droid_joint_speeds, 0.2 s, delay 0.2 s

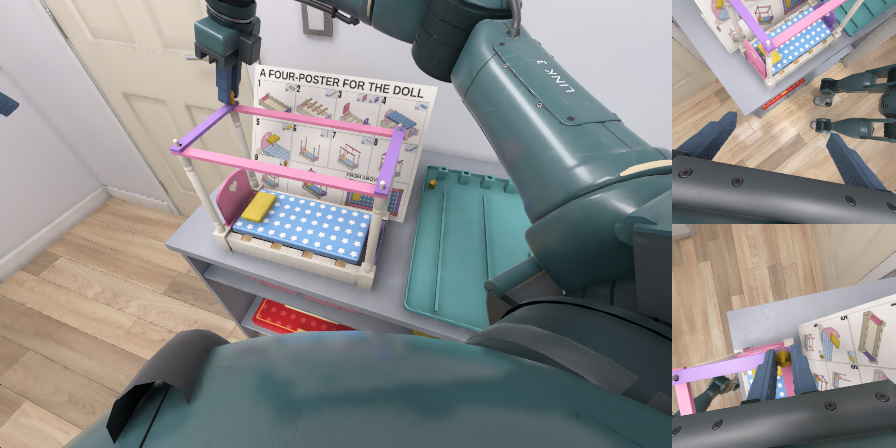R joints 104 18 -90 56 -79 80 -7, 636 -83 281, 26 25 -93, 72 -69 1, 17. L joints 113 45 -88 82 -55 93 130, 487 179 353, -3 -44 -90, -100 7 0, 110. Torso joints 390. Base. Head -27 49. Camera 98 -35 494, 58 -29 -76, -45 -89 0

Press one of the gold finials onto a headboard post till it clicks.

[0.00, 0.01, -0.01, 0.03, -0.02, -0.02, 0.04, 1.00, 0.00, 0.00, 0.00, 0.00, 0.00, 0.00, 0.00, 0.00, 0.000, 0.000, 0.000, 0.00, 0.00, 0.00]
